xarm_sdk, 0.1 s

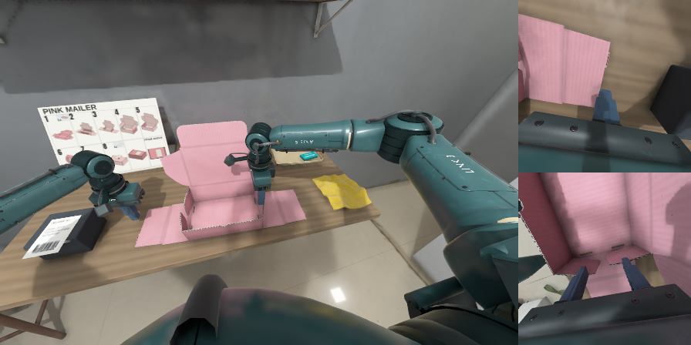R 484 -115 87, 2 0 -100, 100 -7 2, 62. L 521 285 48, 0 0 -100, 8 100 0, 0. Base. Head -14 41. Camera 108 -20 515, 73 -19 -66, -25 -97 0
right.set_servo_cartesian([483.9, -115.4, 87.2, 178.9, -0.2, 86.0])
right.set_gripper_position(478)
left.set_servo_cartesian([520.9, 285.3, 48.2, 180.0, -0.1, 175.6])
left.set_gripper_position(0)
base.move(0.0, 0.0, 0.0)
head.move(-14.2, 41.3)

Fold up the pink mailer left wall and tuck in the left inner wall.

right.set_servo_cartesian([483.4, -116.6, 70.8, 180.1, 0.0, 85.9])
right.set_gripper_position(490)
left.set_servo_cartesian([523.8, 301.0, 23.2, 179.9, -0.1, 175.6])
base.move(-0.2, 0.0, 0.0)
